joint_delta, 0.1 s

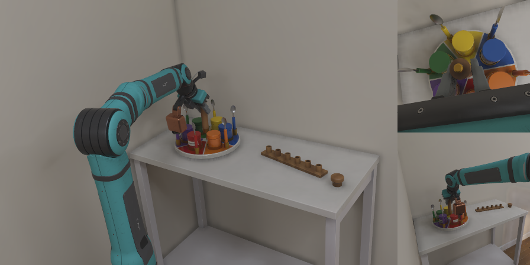R joints 21 -9 108 -16 48 -153, 629 -269 1009, 44 -39 -81, -66 -75 0, 25. Base. Camera -1040 -204 1690, 91 -2 -42, -7 -99 -11

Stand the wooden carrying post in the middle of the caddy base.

R501500509499492502488 B500500500
